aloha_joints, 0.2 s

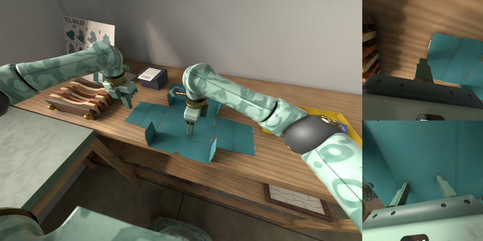R joints 89 2 -76 82 116 -125 33, 509 44 15, 0 0 -100, 100 -6 0, 70. L joints 98 60 -83 99 123 -111 72, 533 338 35, -1 -1 -100, -6 -100 1, 0. Torso joints 200. Base. Head 14 50. Camera 202 18 408, 62 15 -77, 24 -97 0
[1.711, 1.045, -1.457, 1.728, 2.153, -1.940, 1.248, 0.00, 1.557, 0.042, -1.328, 1.434, 2.029, -2.178, 0.584, 0.63, 0.200, 0.000, 0.000, 0.000, 0.238, 0.877]

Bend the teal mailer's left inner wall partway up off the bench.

[1.656, 1.049, -1.450, 1.711, 2.089, -1.882, 1.198, 0.00, 1.536, 0.041, -1.328, 1.420, 2.008, -2.168, 0.567, 0.63, 0.199, 0.000, 0.000, 0.000, 0.238, 0.877]
